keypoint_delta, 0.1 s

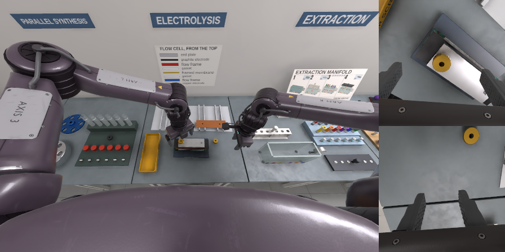R 231 577 267, -1 100 0, 0 0 100, 46. L -43 572 290, 0 100 0, 85 0 53, 110. Base. Head 0 57. Camera 1547, 0 84 54, 100 0 0

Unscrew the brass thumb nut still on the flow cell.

R500500500500500500499500500 L500500500 B500500500 E500499
